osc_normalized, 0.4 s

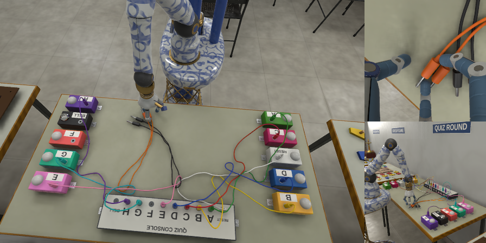R 356 -144 21, 0 -1 -100, 50 -87 1, 50, tips 0 -33 146, 28 16 146, -28 17 147. Base. Camera 857 23 844, -49 -1 -87, -7 100 3

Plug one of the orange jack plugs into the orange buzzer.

[-0.028, 0.047, -0.017, 0.000, 0.000, 0.000, 0.45, 0.000, 0.053, 0.000, -0.046, -0.025, -0.001, 0.032, -0.017, -0.006, 0.000, 0.000, 0.000]
